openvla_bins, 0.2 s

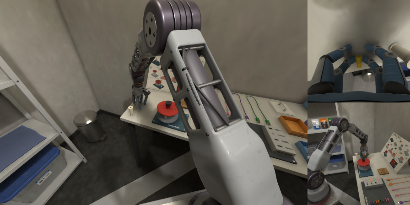R -94 11 776, 0 78 63, -59 51 -63, 32, tips 18 -24 146, 18 24 147, -18 15 149, -18 -15 149. Base. Head -10 39. Camera 514, 0 -78 -63

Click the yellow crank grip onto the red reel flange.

128 128 128 128 128 128 66 128 128 128 128 128 128 128 128 128 128 128 128 128 128 128 128 128
